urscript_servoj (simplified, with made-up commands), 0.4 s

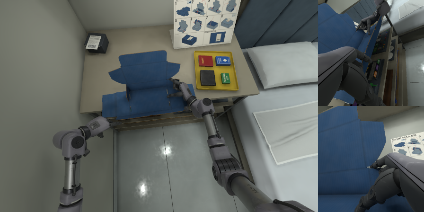R joints 11 7 74 102 -32 -52, 603 -131 843, 46 76 -45, 81 -17 55, 66, tips 18 -6 124, 26 107 124, 5 44 74, -11 40 66, -27 37 60. L joints -8 18 117 53 -75 -49, 407 227 840, 11 -12 -99, -53 83 -16, 72, tips 15 12 123, 26 -105 124, 5 -44 74, -11 -40 66, -27 -37 60. Torso joints 489. Base. Head -9 69. Camera 215 -8 1576, 36 -5 -93, -15 -99 0
right: servoj([0.1847, 0.1178, 1.2990, 1.7736, -0.5657, -0.9142])
right: rq_move(80)
right: set_thumb([0.018, -0.006, 0.124])
right: set_index([0.026, 0.107, 0.124])
right: set_middle([0.005, 0.044, 0.074])
right: set_ring([-0.011, 0.040, 0.066])
right: set_little([-0.027, 0.037, 0.060])
left: servoj([-0.1403, 0.3205, 2.0380, 0.9201, -1.3064, -0.8540])
left: rq_move(65)
left: set_thumb([0.015, 0.012, 0.123])
left: set_index([0.026, -0.105, 0.124])
left: set_middle([0.005, -0.044, 0.074])
left: set_ring([-0.011, -0.040, 0.066])
left: set_little([-0.027, -0.037, 0.060])
set_torso([0.489])
set_base([0.000, 0.000, 0.0000])
set_head([-0.1504, 1.2000])

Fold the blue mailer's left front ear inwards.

right: servoj([0.1854, 0.1267, 1.2792, 1.8297, -0.5804, -1.0013])
right: rq_move(55)
right: set_thumb([0.001, -0.014, 0.119])
right: set_index([0.027, 0.112, 0.121])
right: set_little([-0.026, 0.037, 0.060])
left: servoj([0.1665, 0.2172, 1.7416, 0.9514, -1.5160, -1.0289])
left: set_thumb([0.015, 0.012, 0.124])
left: set_middle([0.005, -0.043, 0.075])
set_base([0.000, 0.000, 0.0001])
set_head([-0.1486, 1.2000])
